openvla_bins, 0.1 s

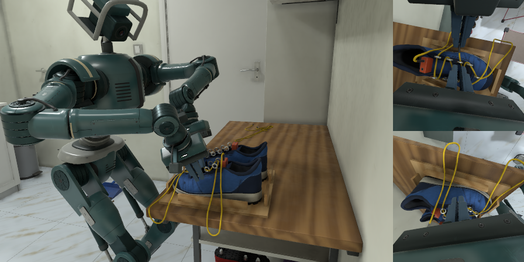R 5 121 820, 37 70 61, -91 40 10, 4. L 8 99 884, 25 96 -14, -90 29 34, 7. Base. Camera 435, -3 -96 -27

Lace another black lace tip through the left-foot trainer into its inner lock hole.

126 127 125 131 132 130 0 127 124 128 129 127 127 20 128 128 128
